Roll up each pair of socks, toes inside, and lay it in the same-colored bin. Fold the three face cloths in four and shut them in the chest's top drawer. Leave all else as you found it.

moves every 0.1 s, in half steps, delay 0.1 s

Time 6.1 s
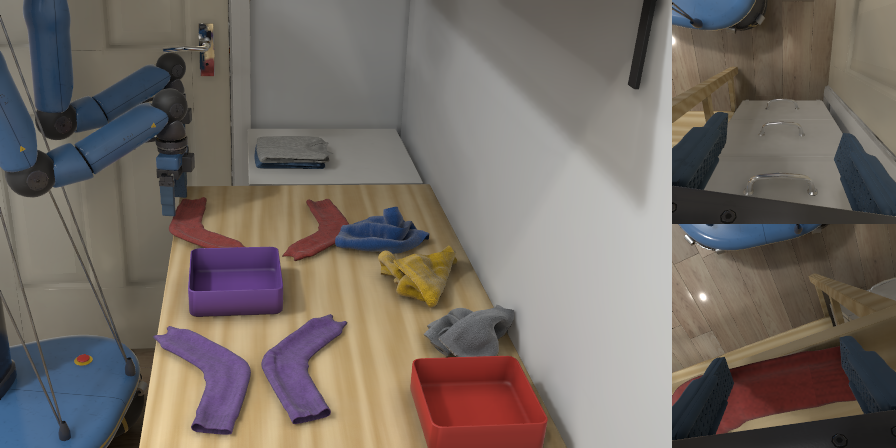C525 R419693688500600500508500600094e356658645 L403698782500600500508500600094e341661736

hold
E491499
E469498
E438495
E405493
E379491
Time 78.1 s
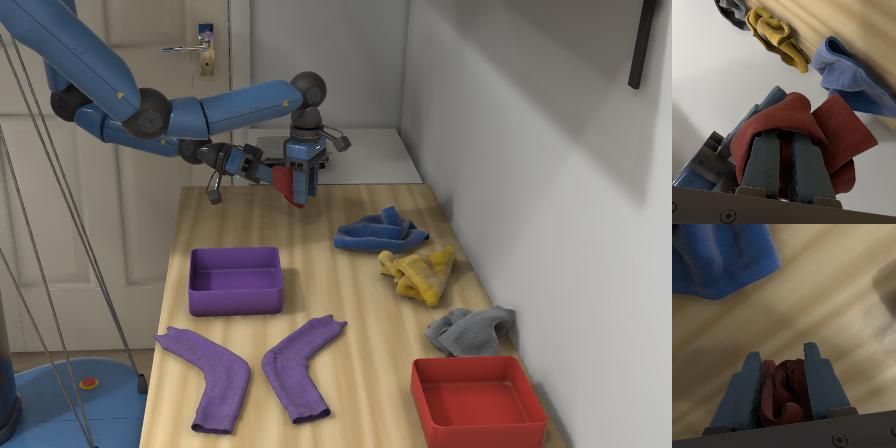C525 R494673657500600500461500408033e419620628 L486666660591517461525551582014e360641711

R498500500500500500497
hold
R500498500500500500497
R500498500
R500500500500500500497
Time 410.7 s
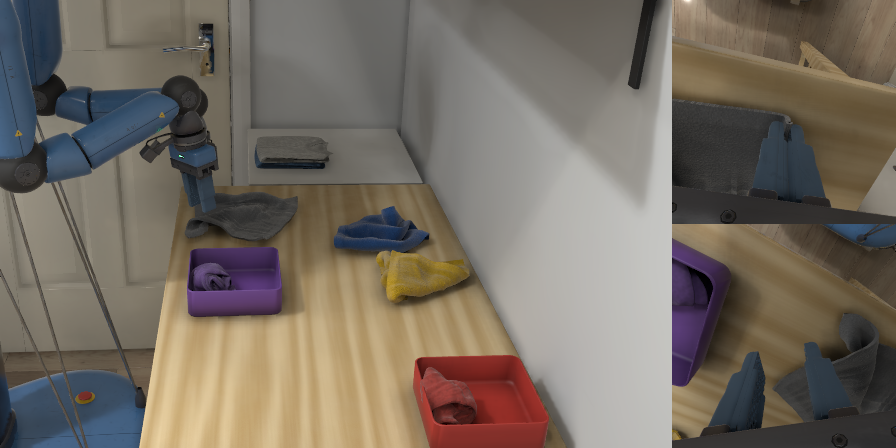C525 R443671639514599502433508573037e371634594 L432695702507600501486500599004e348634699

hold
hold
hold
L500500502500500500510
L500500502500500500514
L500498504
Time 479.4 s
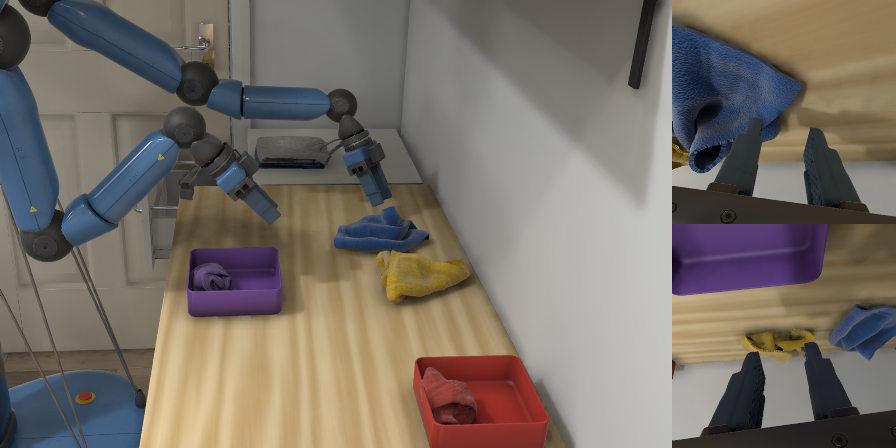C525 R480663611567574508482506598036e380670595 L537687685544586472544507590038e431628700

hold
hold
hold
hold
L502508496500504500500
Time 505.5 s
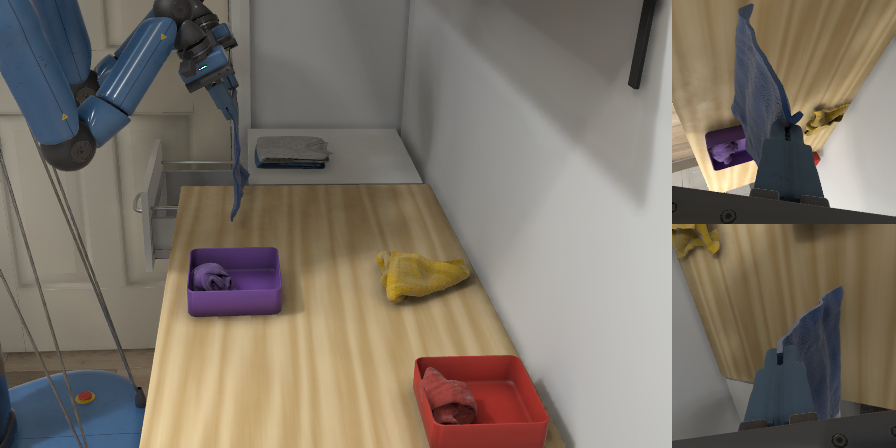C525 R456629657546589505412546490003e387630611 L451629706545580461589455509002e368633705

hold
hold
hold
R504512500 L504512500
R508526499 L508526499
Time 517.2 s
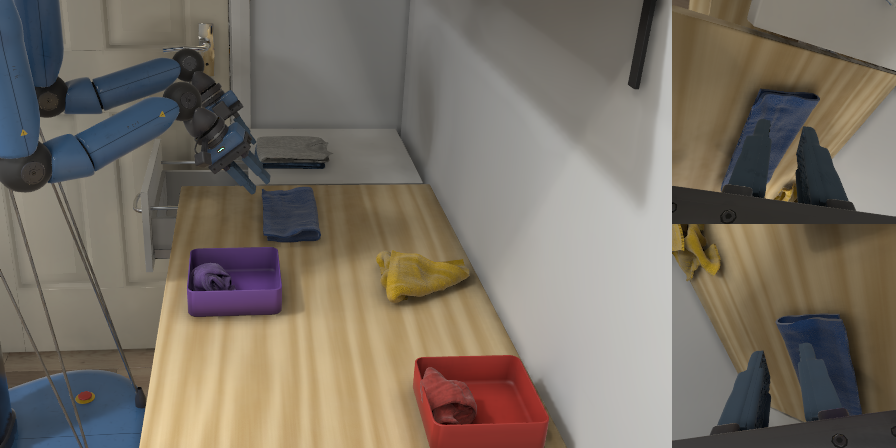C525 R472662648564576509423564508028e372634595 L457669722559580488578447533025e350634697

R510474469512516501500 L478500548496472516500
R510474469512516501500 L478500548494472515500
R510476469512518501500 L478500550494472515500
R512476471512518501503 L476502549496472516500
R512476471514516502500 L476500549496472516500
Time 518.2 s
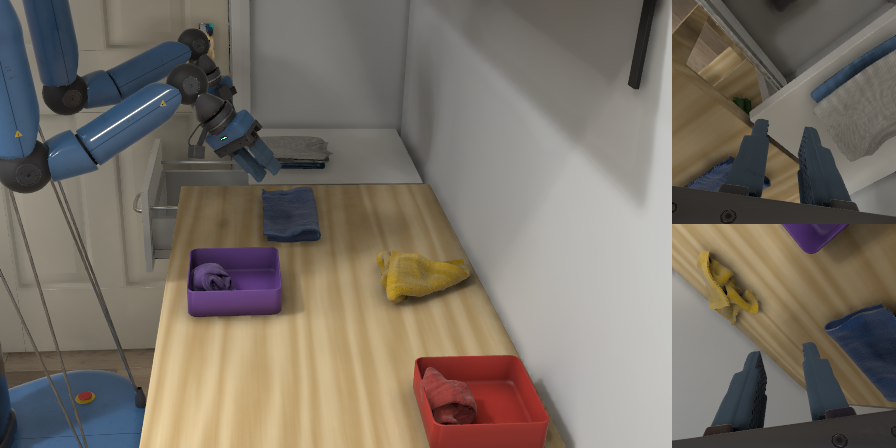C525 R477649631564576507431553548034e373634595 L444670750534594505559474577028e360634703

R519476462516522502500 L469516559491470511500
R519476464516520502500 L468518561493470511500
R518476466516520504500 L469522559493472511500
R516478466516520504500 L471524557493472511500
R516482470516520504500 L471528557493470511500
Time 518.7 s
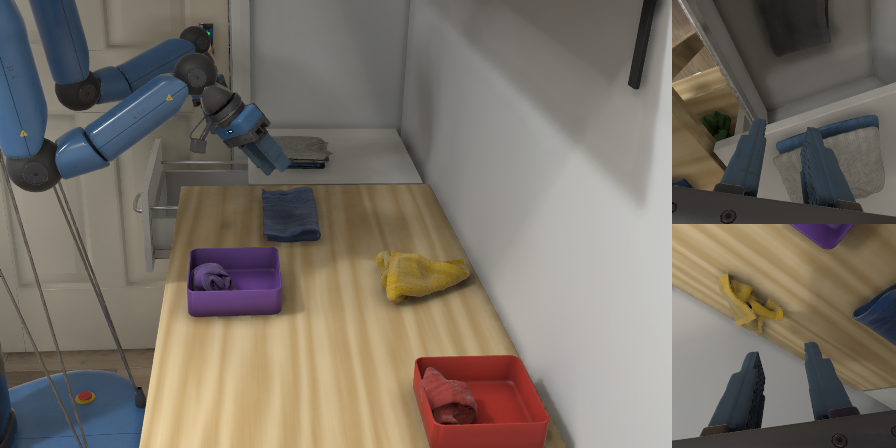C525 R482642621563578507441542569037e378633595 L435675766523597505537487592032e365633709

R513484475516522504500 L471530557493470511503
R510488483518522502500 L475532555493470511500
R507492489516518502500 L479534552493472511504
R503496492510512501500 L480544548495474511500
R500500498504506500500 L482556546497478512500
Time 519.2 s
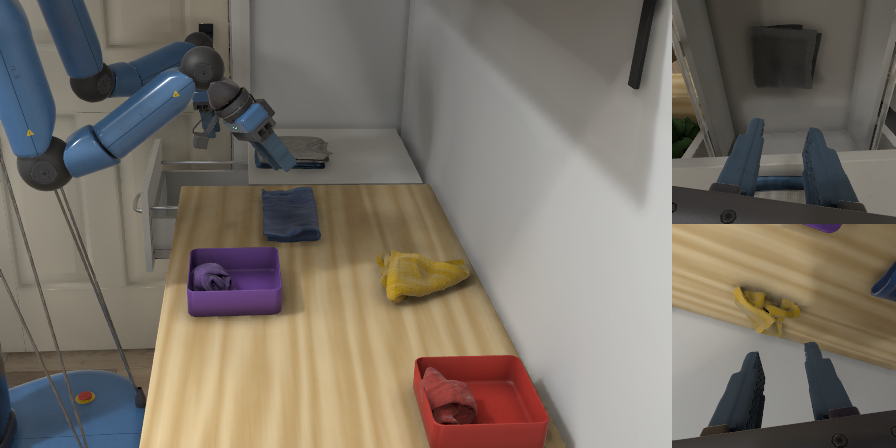C525 R486638614562578507456527586037e382633595 L427685783510599501508498600036e372630721

L485572542499482510500
L487582541499482510500
L490574531499486508500
L493554521501490506500
L497528512501494504500
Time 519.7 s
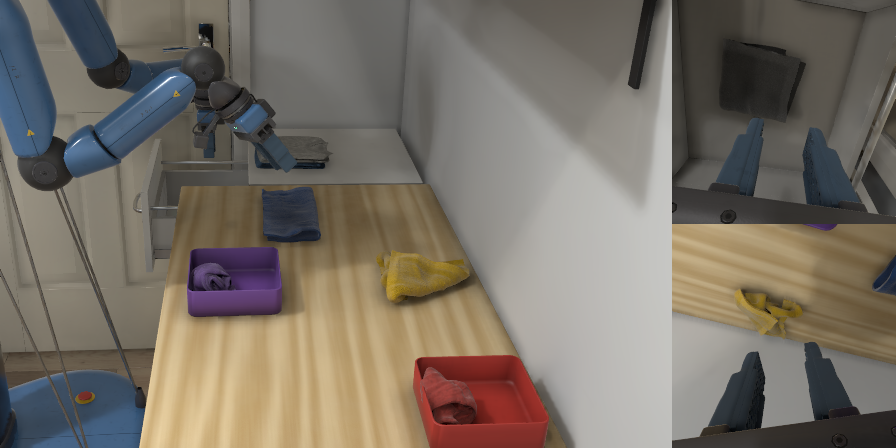C525 R486638614562578507457526586037e382633595 L424703793502600500492500600036e377625730

hold
L500498500
hold
L500500500
R500508500e500508500 L500510500e500508500
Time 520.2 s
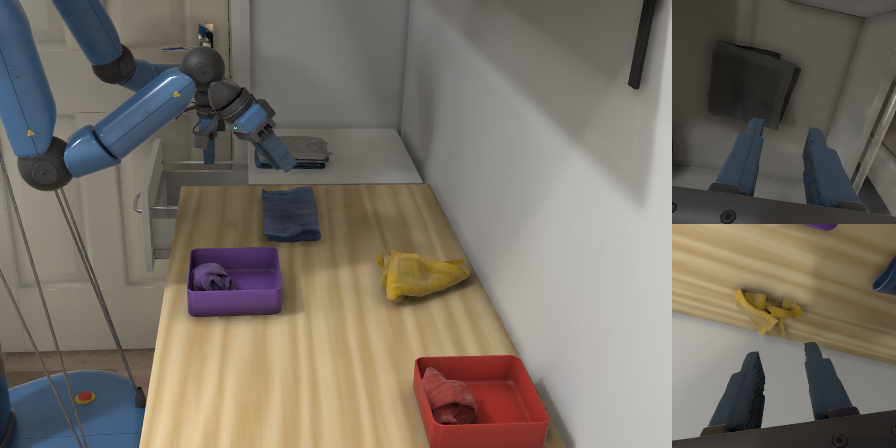C525 R486638614562578507457526586037e382633595 L423707794500600500489500599036e379624733

R500524500e500524500 L500524500e500524500
R500538500e500538500 L500538500e500538500
R500548500e498542500 L500548500e502542502
R500552500e496542500 L500552500e502540502
R500544500e498542500 L500544500e500540500
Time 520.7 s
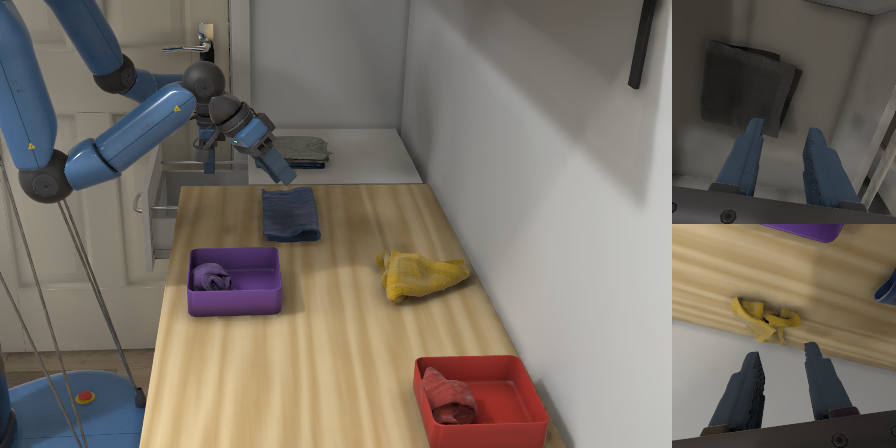C525 R486646614562578507457526586037e382640595 L423715794500600500489500599036e379631733

R500540500e500540500 L500540500e500540500
R500538500e502540500 L500540498e500540500
R498530500e506540501 L500530498e497542496
R500512500e508528501 L500514500e497532496
R500502500
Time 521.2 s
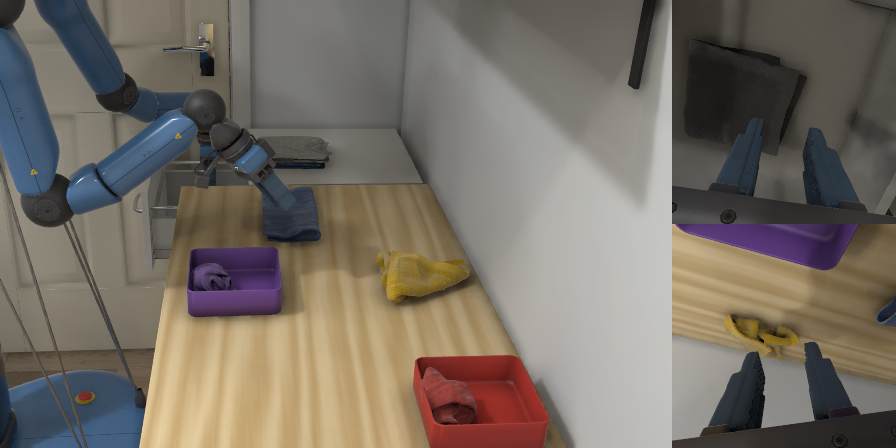C525 R486658614562578507457526586037e382653595 L424727794500600500490500599036e379644732

hold
hold
hold
L499500508492504499504
L500500516486510498507
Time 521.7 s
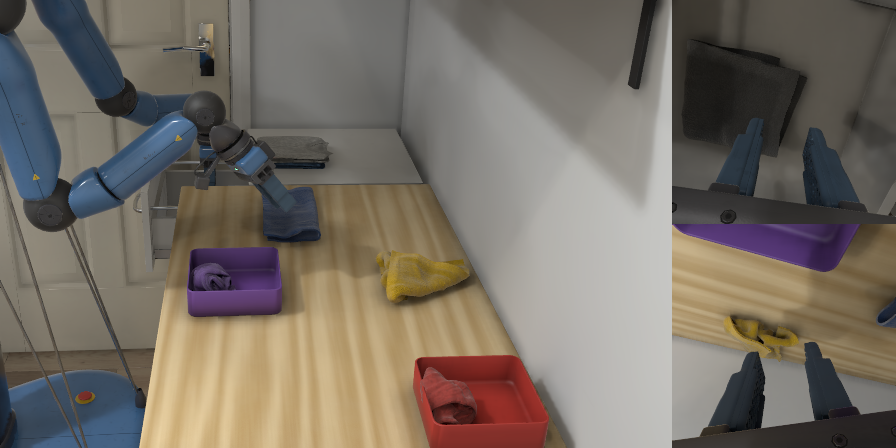C525 R486658614562578507457526586037e382653595 L424727794500600500490500599036e380643734

L502500520484512498500
L500502518484510500500
L501500512490506501500
hold
hold
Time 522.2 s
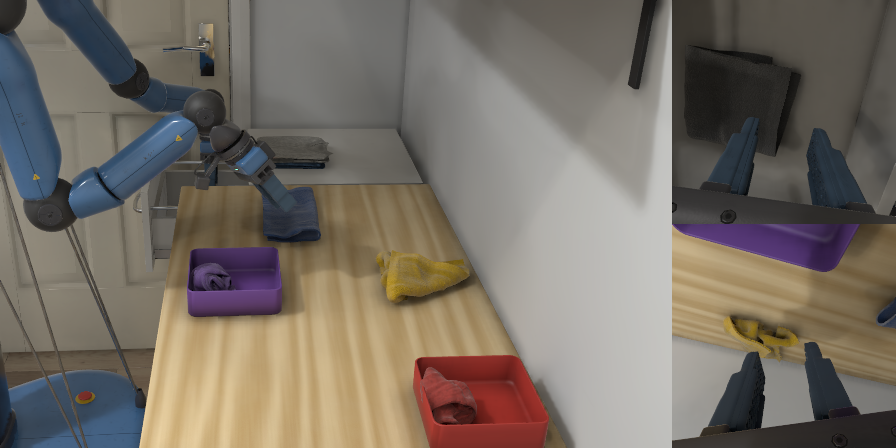C525 R486658614562578507457526586037e382653595 L424727799500599487498513599043e384635745

hold
hold
R500510500e502510500 L500510500e498512498
R500526500e502526500 L500526500e498528498
R500540500e500538500 L500540498e500540500
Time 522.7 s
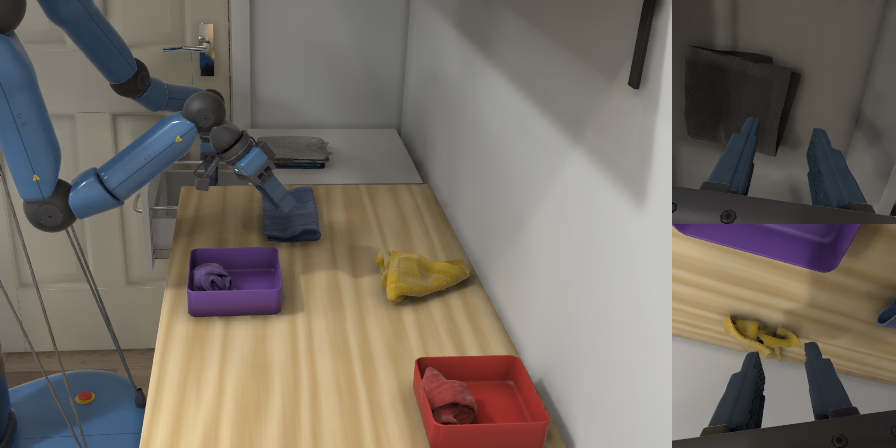C525 R486660614562578507457526586037e382655595 L424729799500599488498512599043e384638745

R500548500e498542500 L500548500e502538502
R500550500e496542500 L500550500e503536506
R500544500e498540500 L500544502e502538502
R498534500e504540500 L500534500e497544496
R498520500e508532501 L500520500e493542491
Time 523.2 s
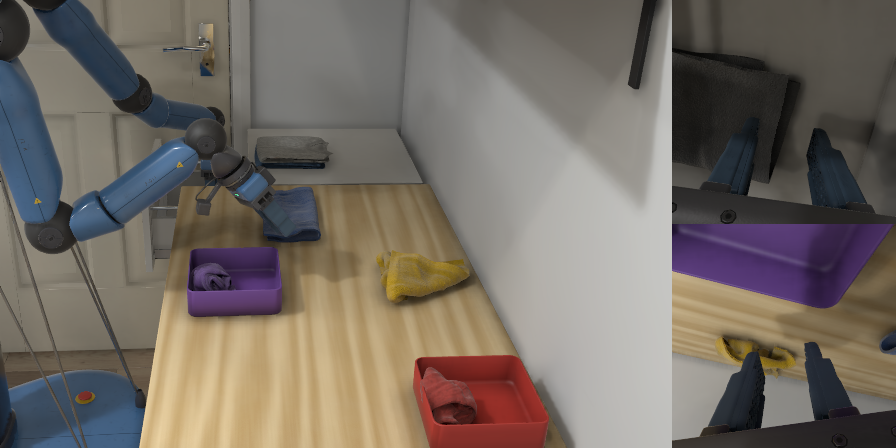C525 R486673614562578507457526586037e382667595 L424742799500599487498513599043e385650746

L500506500
hold
hold
hold
R500500500
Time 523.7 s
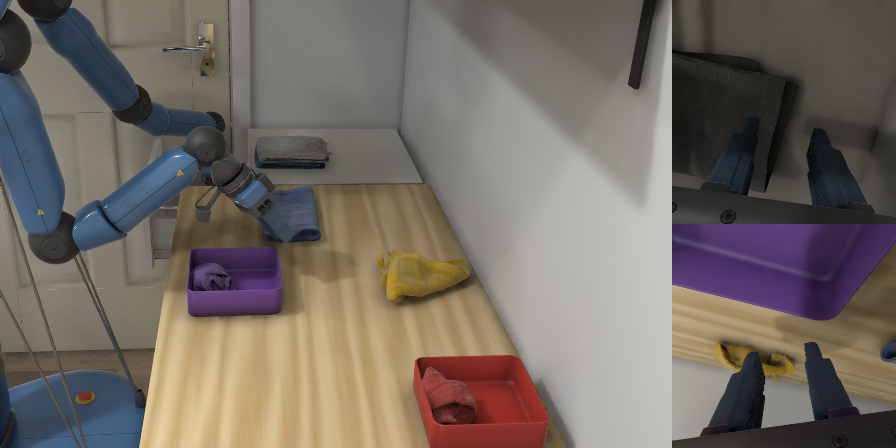C525 R486674614562578507457526586037e382669595 L424743799500599488498512599043e384652745

L500506500
L500514500
L500520498
L500524498
L500524500
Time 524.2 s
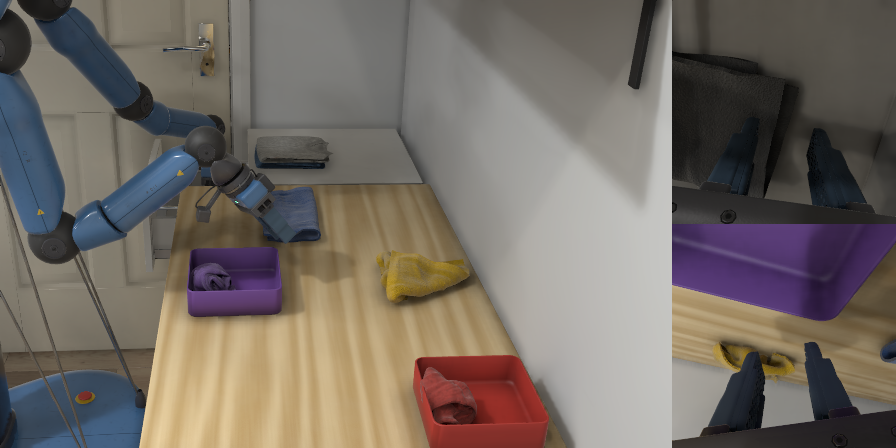C525 R486674614562578507457526586037e382669595 L424746799500599487498513599043e385650747

L500520500
L500512500
L500506500
hold
hold
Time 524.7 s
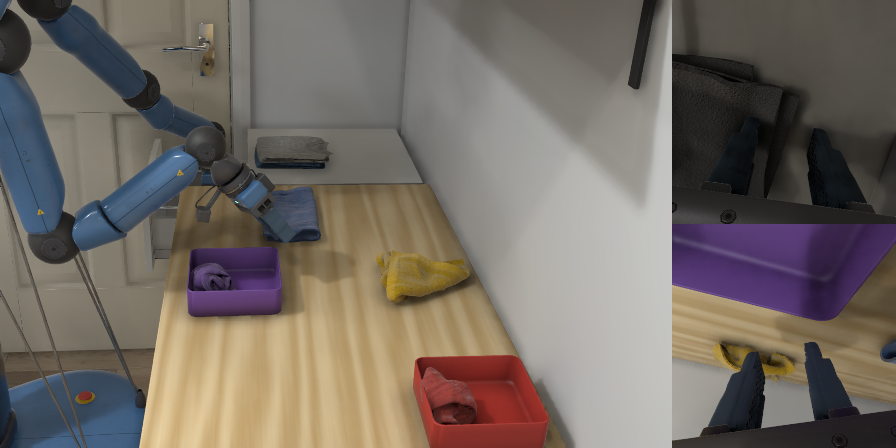C525 R486674614562578507457526586037e382669595 L424751798500599487498513599044e389645752

L498504500500500500495
hold
hold
hold
L500502500502500500494
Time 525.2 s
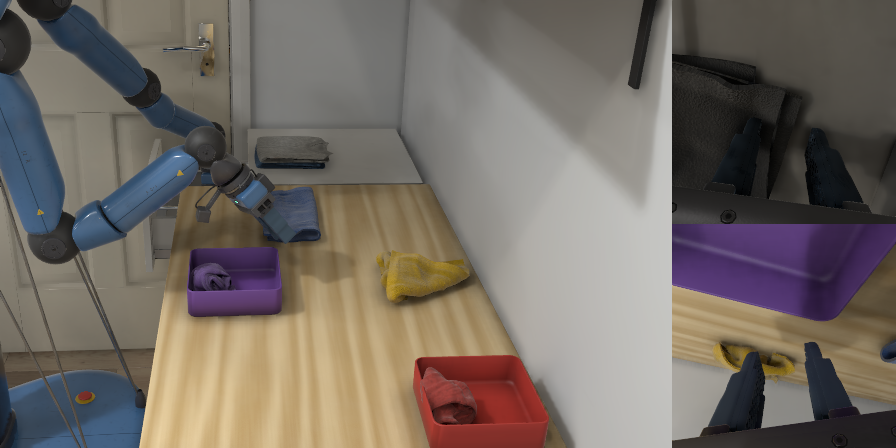C525 R486674614562578507457526586037e382669595 L424751798500599487498513599039e389644753

L500502498
L499502494500500500494
L499502494
L499502494502500500494
L499502494
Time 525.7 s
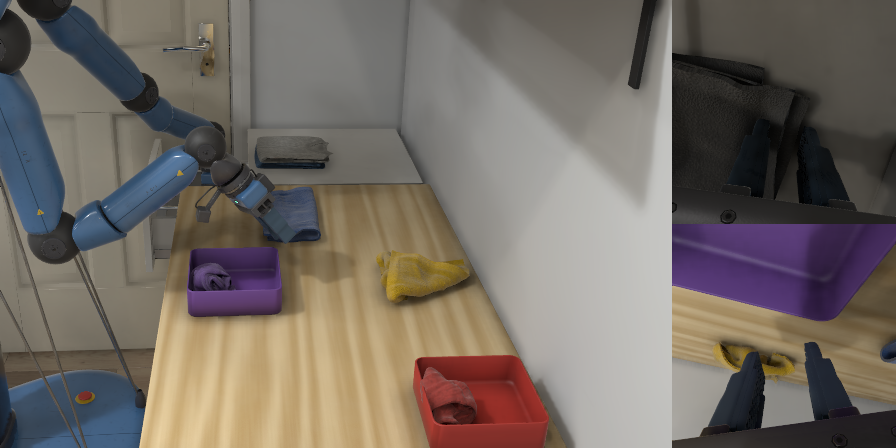C525 R486674614562578507457526586037e382669595 L424750798500599487498513599022e387648749

L499502494500500500494
L499502492
L499502492500500500495
hold
L499502494500500500497
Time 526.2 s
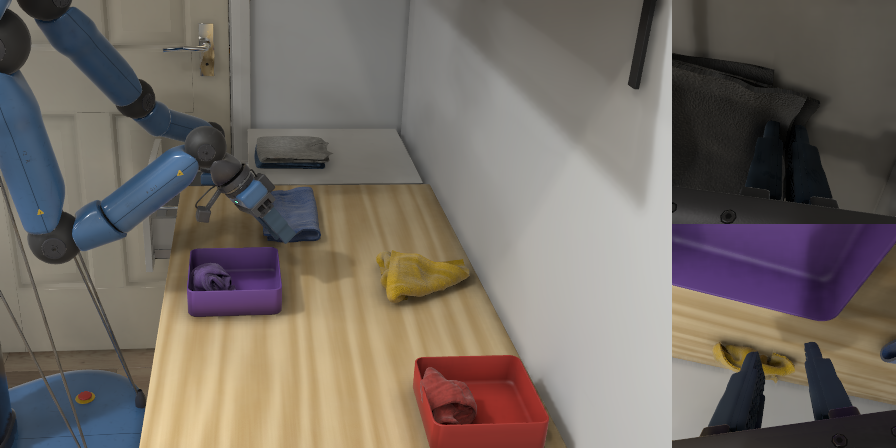C525 R486674614562578507457526586037e382669595 L424750796500599488498512599010e386650747

L499502492
L499502492
L499504492500500500495
L499502492
L499504494
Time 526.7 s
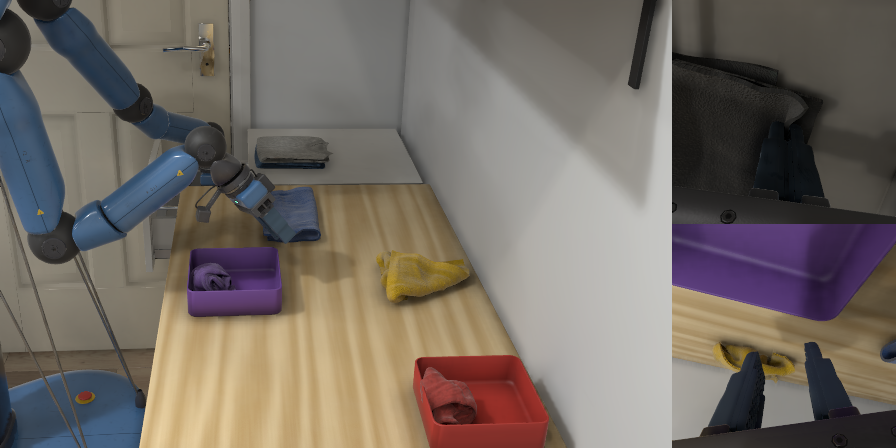C525 R486674614562578507457526586037e382669595 L424750795501599488498512599003e385652744

L499506494
hold
L499504494
hold
hold
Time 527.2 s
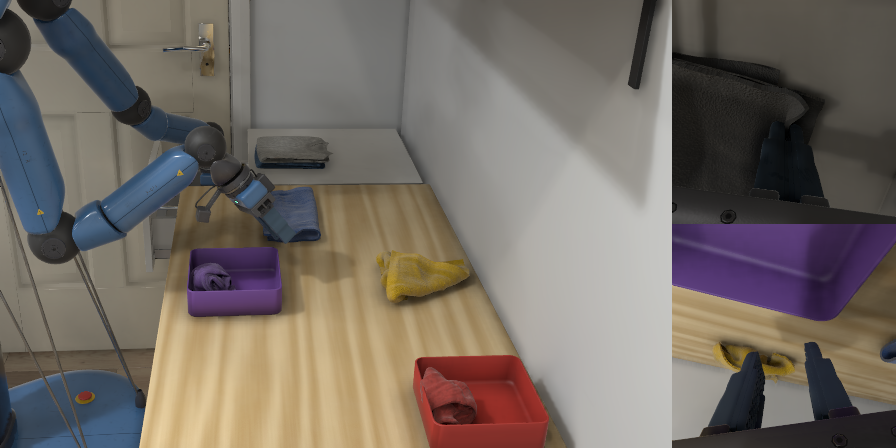C525 R486674614562578507457526586037e382669595 L424750795501599488498512599003e384653744

hold
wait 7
L497504492
L496504483
L497504477
L495504471
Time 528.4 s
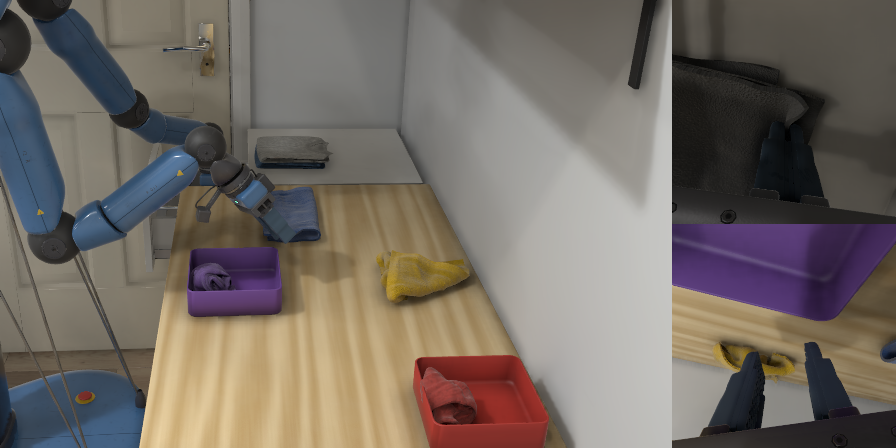C525 R486674614562578507457526586037e382669595 L424749793501599488498512599003e383654742

L494504471
L494504471
L494504469
L494504469
L495504475
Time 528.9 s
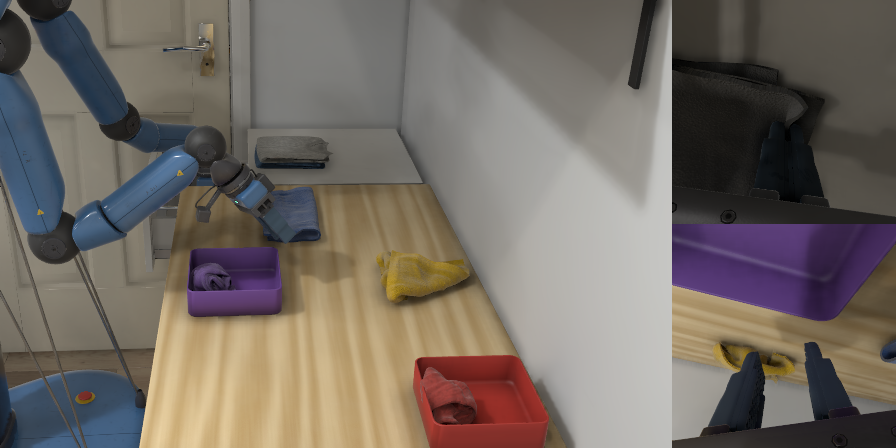C525 R486674614562578507457526586037e382669595 L423749786501599488498512599003e379659734

L496504481
hold
L497504494
hold
hold
L498504502498502502511
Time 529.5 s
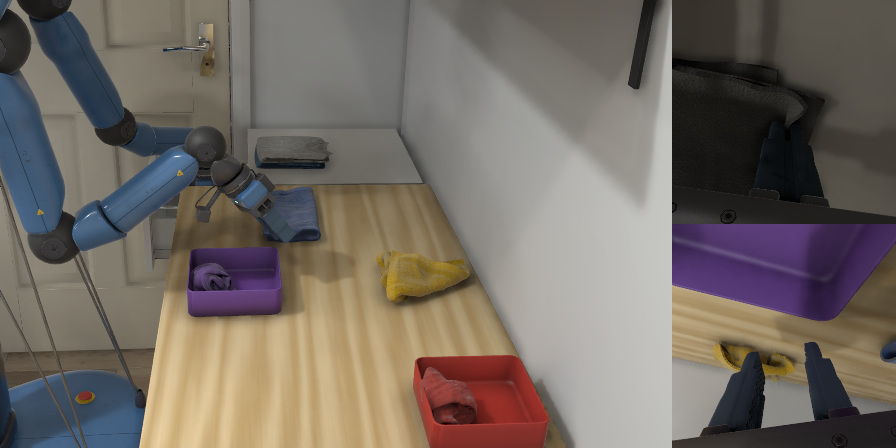C525 R486674614562578507457526586037e382669595 L422749783501599488498512599003e378661730

L497504508496504501525
L496502514
L498502516498502502537
L500504514492502501500
L501504512486502500500
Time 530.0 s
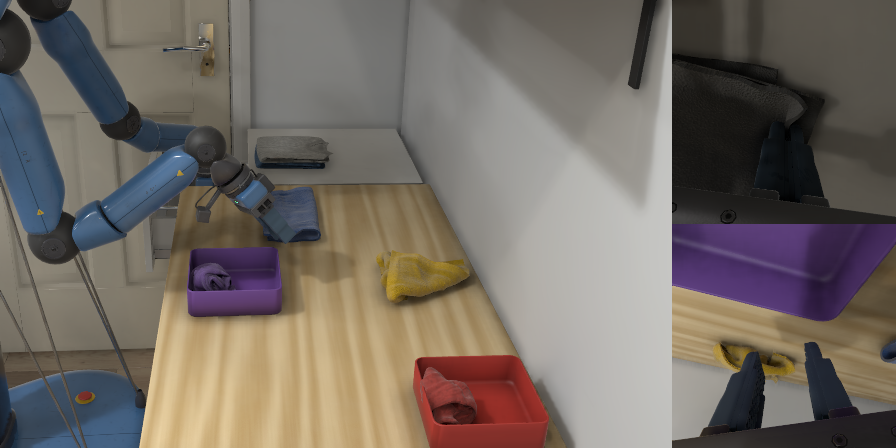C525 R486674614562578507457526586037e382669595 L422750786500599485500515599003e380659734

L499504510484502500500
L499506506484502500500
L500504500488502501500
hold
hold
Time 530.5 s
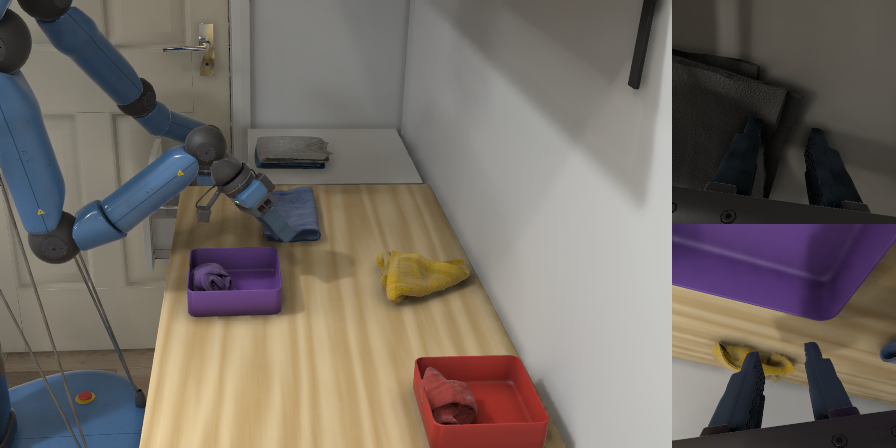C525 R486674614562578507457526586037e382669595 L422750788499596472502528596040e387648749

L498502498
hold
hold
L498502498500500500495
L499502496500500500491
L499502494
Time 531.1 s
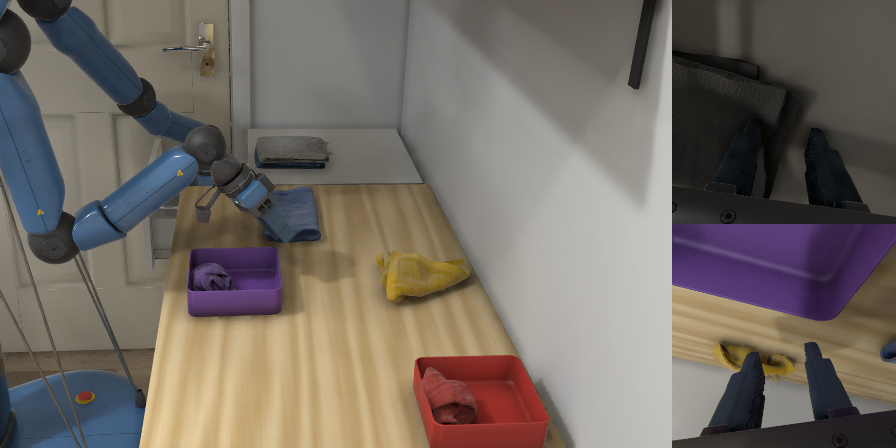C525 R486674614562578507457526586037e382669595 L422750787500596473502527596040e386649748

L499504492500500500485
L499504492
L500500496500500500494
L501502494
L501502494500500500494
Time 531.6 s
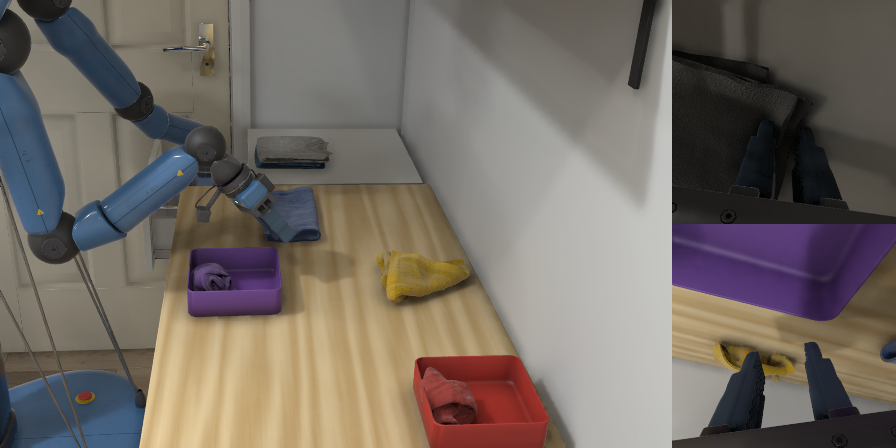C525 R486674614562578507457526586037e382669595 L422751786499596473502527596019e385651746

L499500494
L499500494500500500496
L499502494
L501502494500500500496
L501500492
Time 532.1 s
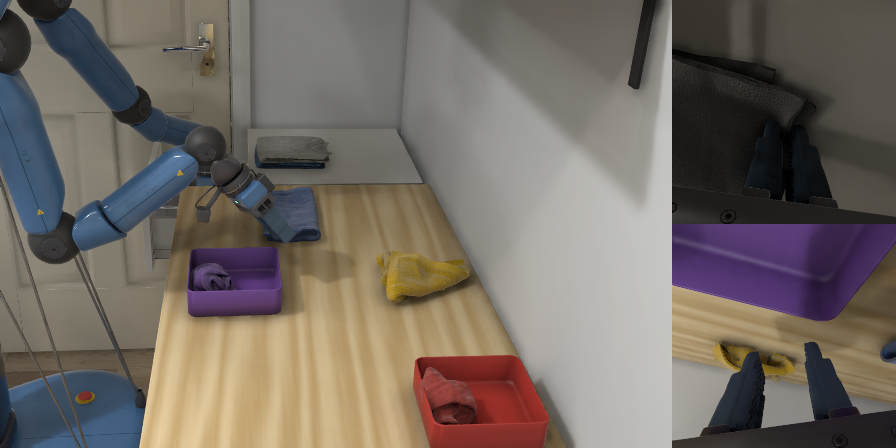C525 R486674614562578507457526586037e382669595 L422750784499596472502528596007e384653744

hold
L499502496
hold
L500504496500500500490
hold
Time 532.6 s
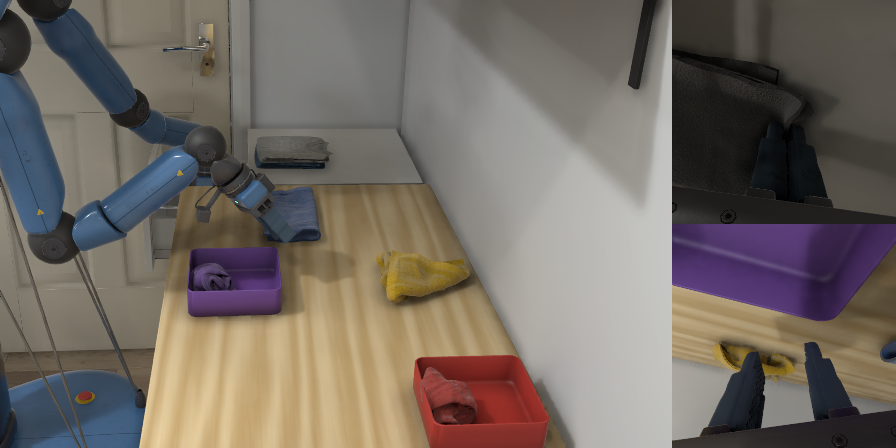C525 R486674614562578507457526586037e382669595 L422750784500596473502527596005e384654742

hold
hold
hold
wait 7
L498496498
L499488496
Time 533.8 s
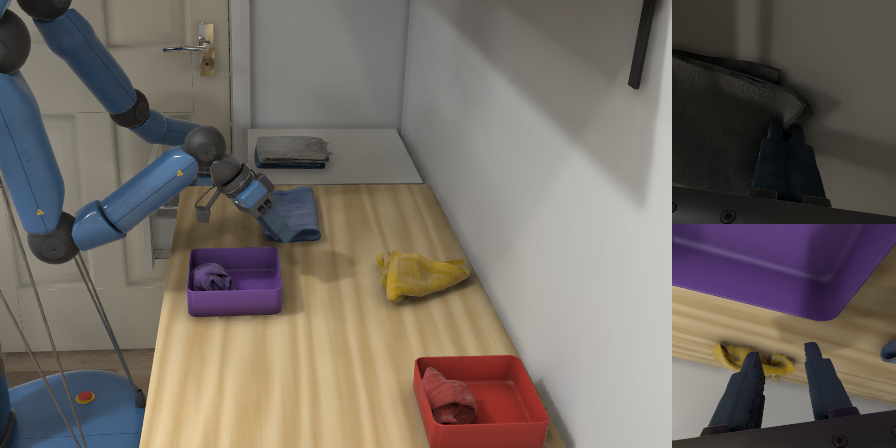C525 R486674614562578507457526586037e382669595 L422749783499596473502527596004e383655741

L499480494
L499472490
L500468484500498500500
L501466474500496500500
L500466464498494500500
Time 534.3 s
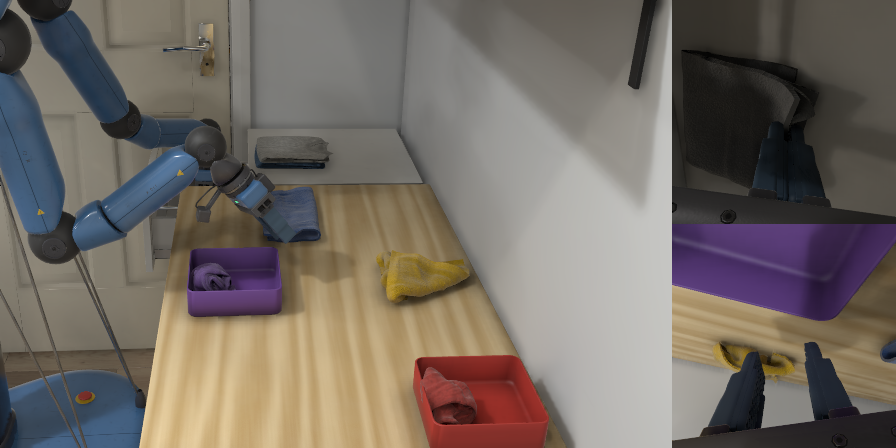C525 R486674614562578507457526586037e382669595 L422742779500596473501527596004e378660733

L499468458498494500500
L496478463498496500500
L495490477500494500500
L491512491500494502500
L490532501498494502500
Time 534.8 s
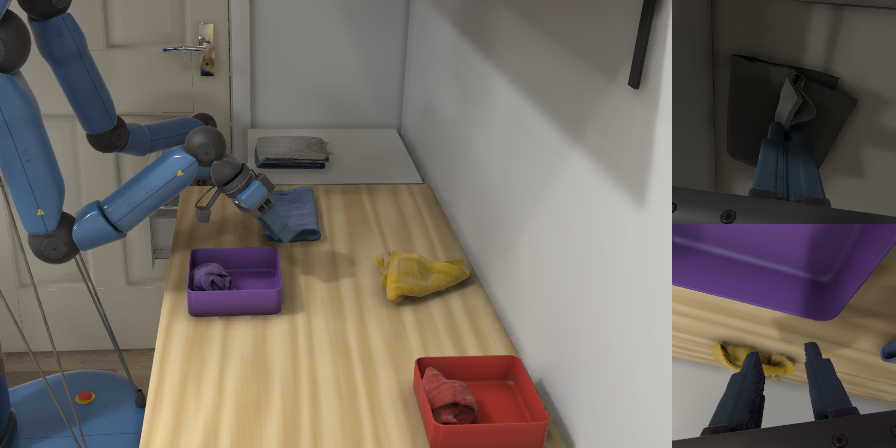C525 R486674614562578507457526586037e382669595 L421738772501596473496527596004e374664725

L493536507
L497528512
L496522514502498498500
L497520512
L499514512
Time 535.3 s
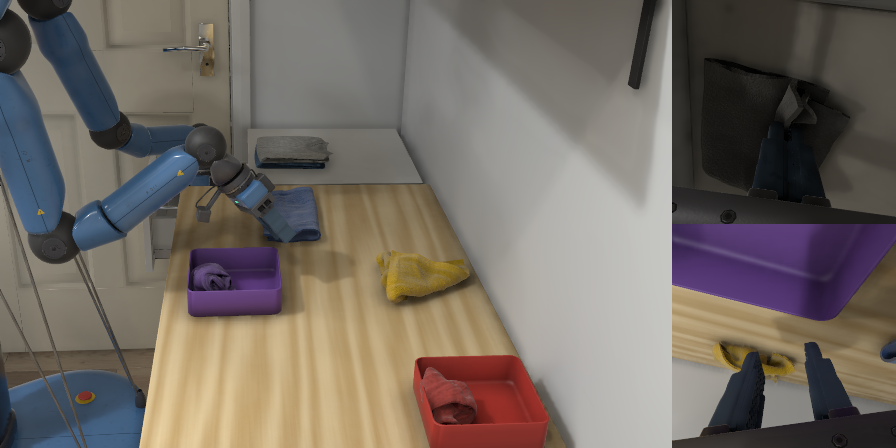C525 R486674614562578507457526586037e382669595 L420746775502596473493527596004e375663729

L499508510
L497504506
hold
hold
hold
L503492492
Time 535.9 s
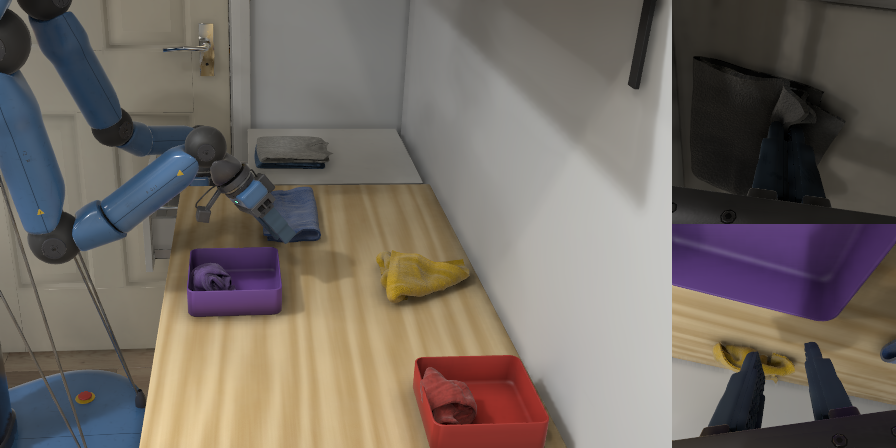C525 R486674614562578507457526586037e382669595 L419747776502596473493527596004e376662730

L504482484504500500500
L505470476506498501500
L507458473508498501500
L507452475508498501500
L506452481506498501500
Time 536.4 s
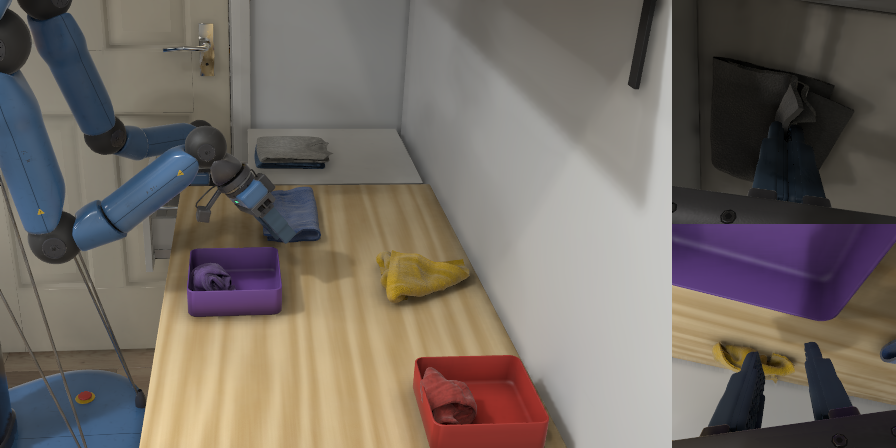C525 R486674614562578507457526586037e382669595 L421739771502598478492522597004e371666721

L507448489506498501500
L509446495508498499500
L510442501508498497500
L509438505508498497500
L511434509508498497500
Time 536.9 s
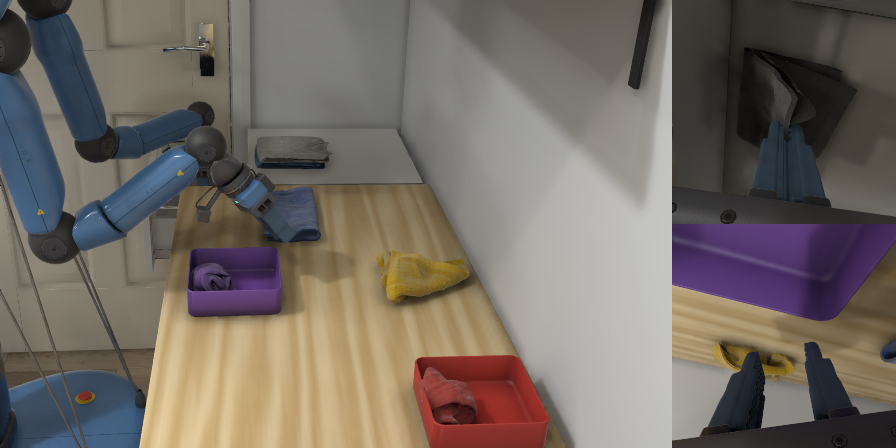C525 R486674614562578507457526586037e382669595 L423724769504599486491515599004e369667716

L511434511508498497500
L510434513508498497500
L510434515507498495500
L508438517507498493500
L507442523507500493500
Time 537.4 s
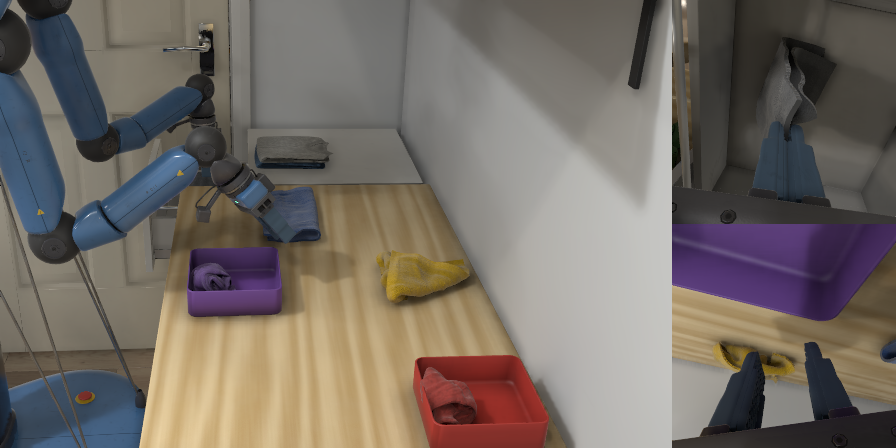C525 R486674614562578507457526586037e382669595 L426707772507599493490508599004e370667718

L506444531507500491500
L506444537507498489500
L505448543507498491500
L504450547507500491500
L501460540505500493500
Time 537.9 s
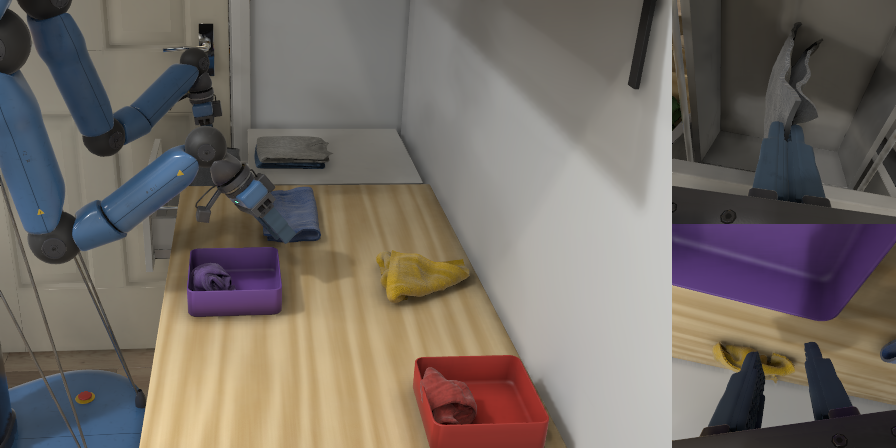C525 R486674614562578507457526586037e382669595 L427690782517599500489502599004e374664725

L500472530505500495500
L500486516
hold
L500500500
hold
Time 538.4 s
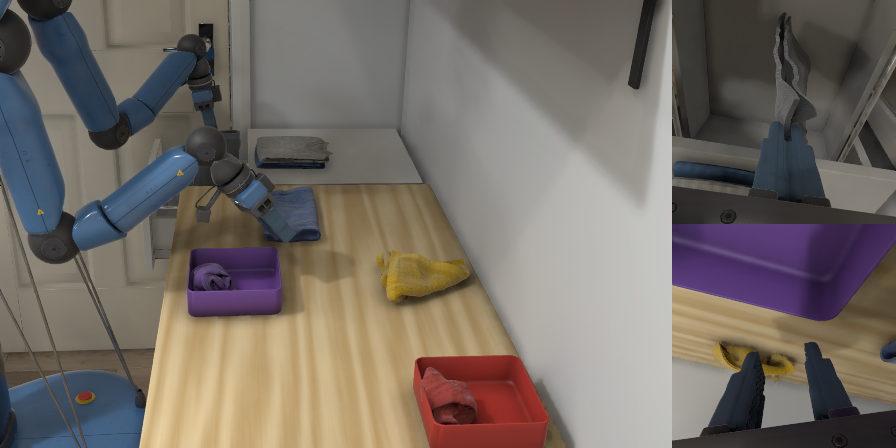C525 R486674614562578507457526586037e382669595 L428685788520598502490500599004e374663728

hold
hold
hold
hold
hold
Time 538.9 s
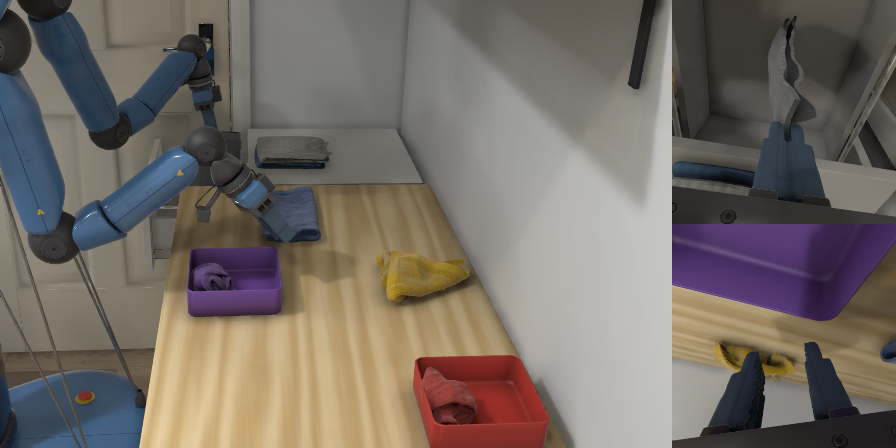C525 R486674614562578507457526586037e382669595 L428685788520598502490500599004e374663728

hold
hold
hold
L500500500
L500508498502500500500
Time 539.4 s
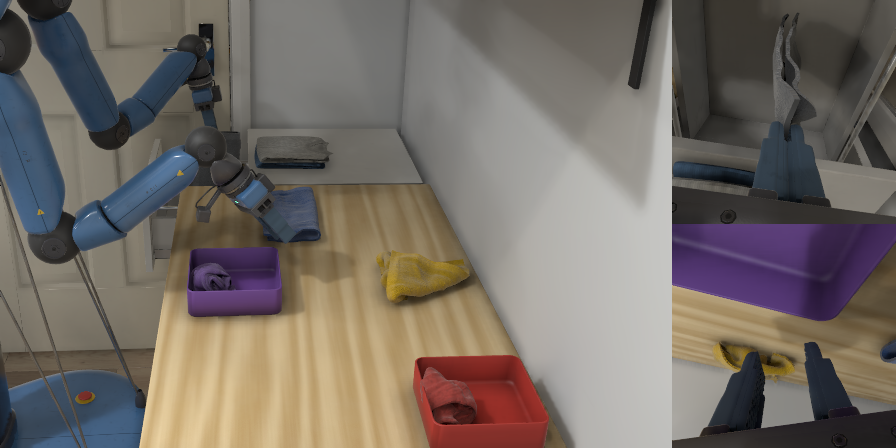C525 R486674614562578507457526586037e382669595 L428685788520598502490500599004e374663728

L501518494504500500500
L504526486504500502500
L506530481506500503500
L505532472507500505500
L506530467507500505500
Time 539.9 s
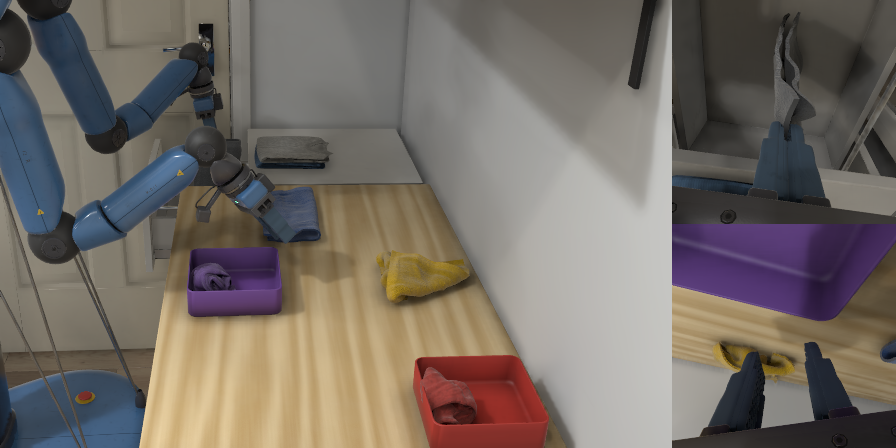C525 R486674614562578507457526586037e382669595 L428691785519598505490497599004e373665724

L507526461507498505500
L505524456507498507500
L505526456505500507500
L507530459503500506500
L507532461501500506500
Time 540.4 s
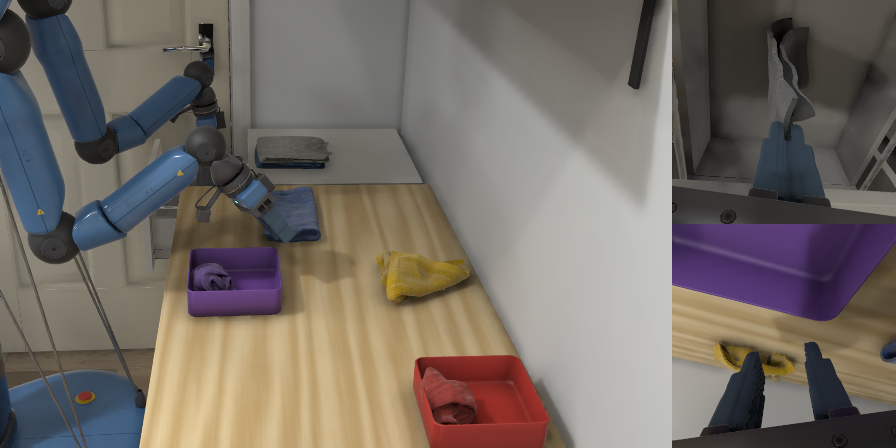C525 R486674614562578507457526586037e382669595 L430700773512599512490490599004e369668713

L505534460499500506500
L505536462499500506500
L504538464499500506500
L504536466499498506500
L504536468497498506500
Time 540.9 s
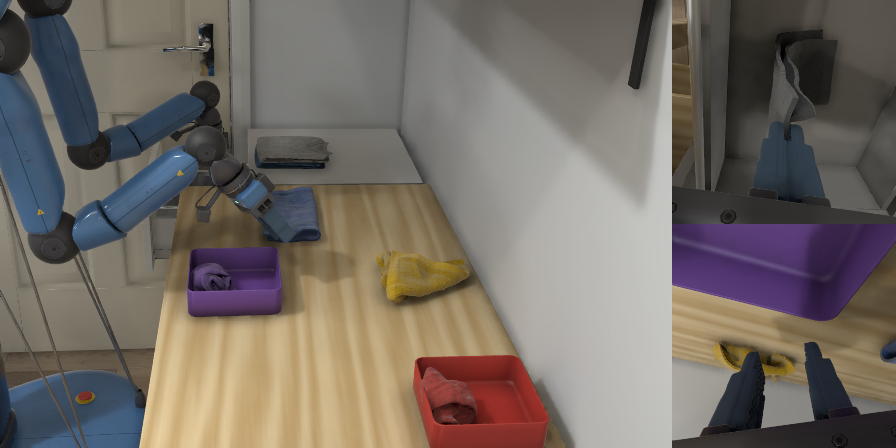C525 R486674614562578507457526586037e382669595 L432710763506599511490489599004e366669708

L504536470493500507500
L503534474489500507500
L502526480491500505500
L500518486494500503500
L499508492
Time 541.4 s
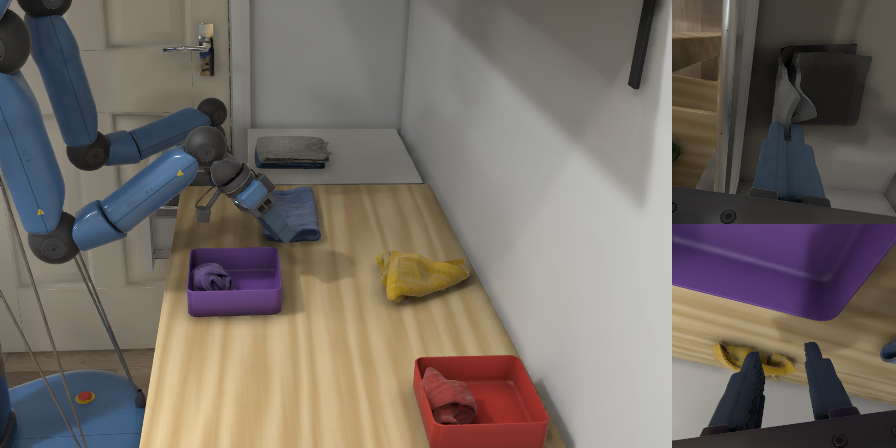C525 R486674614562578507457526586037e382669595 L433719756500600505490495599004e367669708

hold
hold
hold
hold
L497504510496498501500
L494508519492498501500
